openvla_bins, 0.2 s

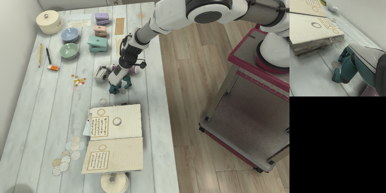R -105 -27 957, 13 58 80, -85 48 -20, 14, tips 17 26 106, 17 68 107, 6 43 74, -10 40 66. Camera 1552, -7 -50 -86

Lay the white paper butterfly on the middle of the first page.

128 128 129 128 128 128 38 128 128 128 128 128 128 128 128 128 128 128 128
